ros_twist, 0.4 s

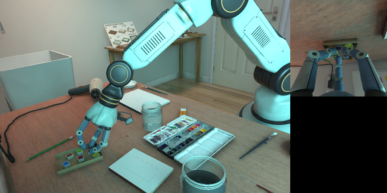R 600 -293 30, 47 -18 -87, 72 65 25, 18, tips 0 -17 147, 14 9 147, -14 9 147. Base. Camera 784 232 409, -57 -72 -39, -76 65 -7

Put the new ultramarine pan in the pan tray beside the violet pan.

twist: {linear: {x: 0.000, y: 0.000, z: -0.008}, angular: {x: 0.00, y: 0.00, z: 0.00}}
gripper: {position: 0.010}
thumb: {thumb_x: 0.000, thumb_y: 0.012, thumb_z: 0.000}
index: {index_x: -0.010, index_y: -0.008, index_z: 0.000}
middle: {middle_x: 0.010, middle_y: -0.008, middle_z: 0.000}
cmd_vel: {linear: {x: 0.000, y: 0.000}, angular: {z: 0.000}}
